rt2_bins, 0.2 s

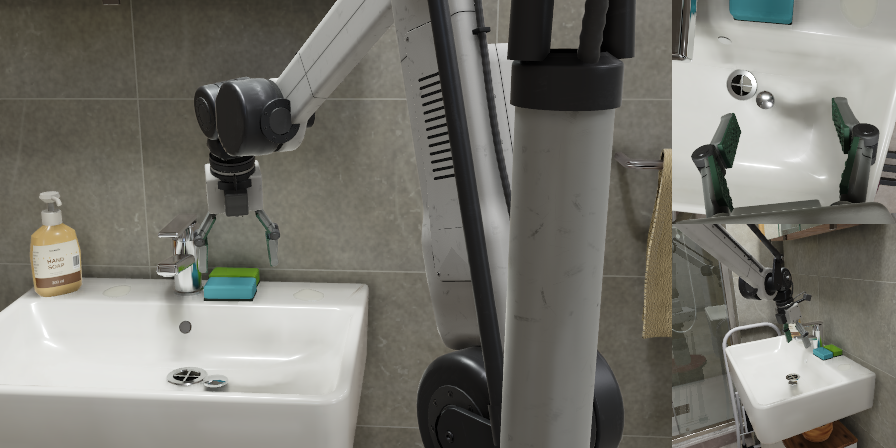R 522 -399 976, 13 -25 -96, -84 -54 3, 90. Base. Camera -82 670 1361, 37 -89 -26, -92 -38 -1

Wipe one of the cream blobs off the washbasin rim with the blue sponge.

0 144 96 119 125 122 110 73 128 128 128
